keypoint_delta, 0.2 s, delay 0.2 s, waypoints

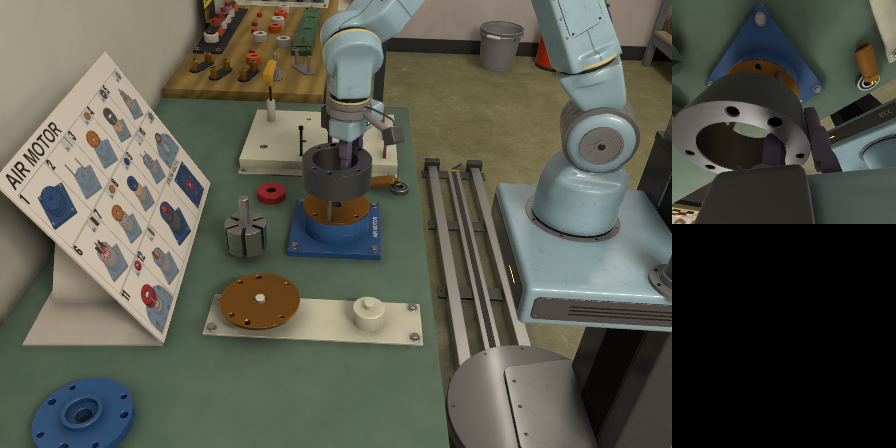R 28 481 846, 0 100 0, 54 0 84, 21. Base. Camera 574, 1 58 81, 100 -2 0

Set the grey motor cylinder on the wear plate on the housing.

R500536501511500515489500481 B500500500
